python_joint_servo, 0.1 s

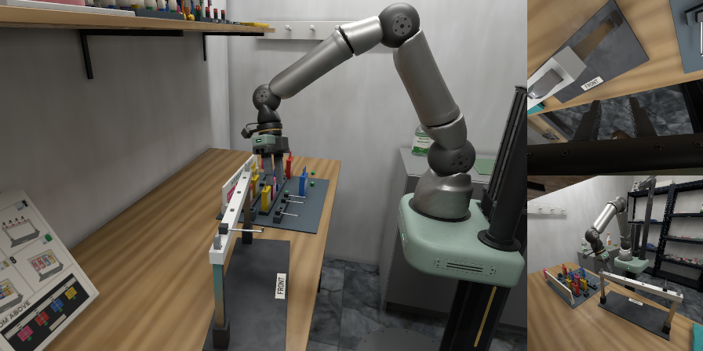R joints -14 25 -4 101 26 65 16, 495 165 209, -21 34 -92, -37 -89 -25, 36. Torso joints 519. Base. Camera 306 994 573, 24 -89 -38, -96 -26 1
arm.servo_j([-0.236, 0.444, -0.078, 1.764, 0.461, 1.141, 0.272])
arm.gripper.move(0.036)
torso.move(0.519)
base.move(0.000, 0.000, 0.000)

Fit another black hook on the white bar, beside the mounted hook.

arm.servo_j([-0.219, 0.447, -0.108, 1.821, 0.359, 1.037, 0.173])
